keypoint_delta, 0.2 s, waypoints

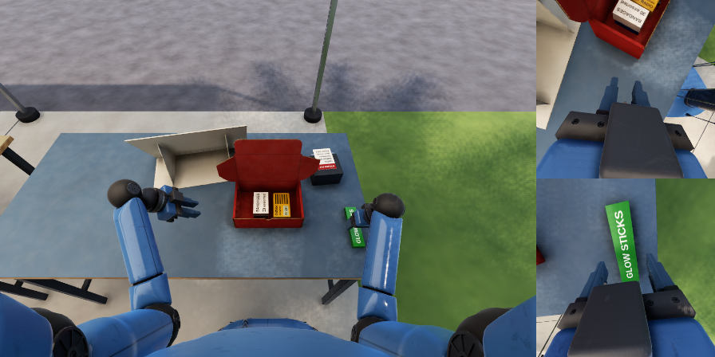R 324 787 365, 1 98 21, 100 -1 1, 70. L -241 694 379, 53 81 25, 33 7 -94, 28. Base. Head 0 54. Camera 1634, 0 81 59, 100 0 0

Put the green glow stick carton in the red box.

R501515506499501500499501500 L500500500 E501500
